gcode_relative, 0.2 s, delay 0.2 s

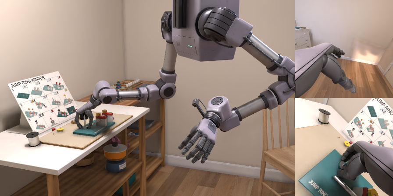R 466 -394 40, 0 -1 -100, 88 -48 0, 31, tips 15 24 124, 23 70 125, 5 70 126, -11 40 66, -27 37 59. L 243 364 164, 72 -6 -69, -24 -95 -17, 96, tips 15 12 123, 26 -105 124, 5 -106 125, -16 -106 122, -40 -102 103. Base. Camera 700 1389 619, -30 -92 -24, -95 31 -2

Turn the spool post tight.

T1 G91 G1 X-0.9 Y0.5 Z0.0 A0.2 B0.3 C22.6 S31.3
